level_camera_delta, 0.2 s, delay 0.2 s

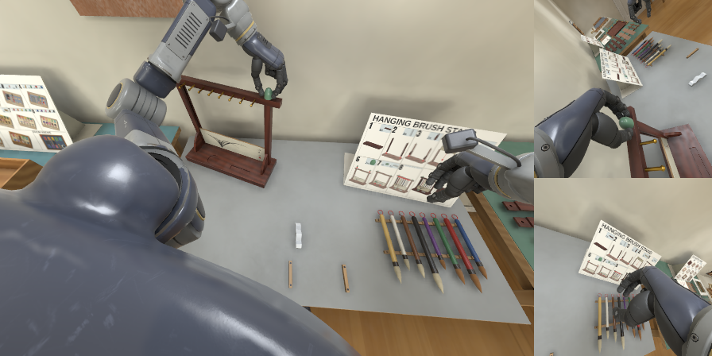R 359 334 183, -1 100 0, 55 1 83, 28, tips 15 25 125, 24 68 126, 6 68 126, -10 40 66, -22 39 60. L 4 305 495, 0 100 0, -99 0 16, 22, tips 16 -27 125, 24 -63 125, 7 -64 125, -9 -40 58, -22 -41 52. Base. Head 34 57. Camera 675, 0 84 54, 100 0 0

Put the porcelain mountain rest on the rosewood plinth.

R500500500t500500500i500500500m500500500r500500500l500500500 L500501499500500500506t500502500i500496500m500497500r500500500l501500500
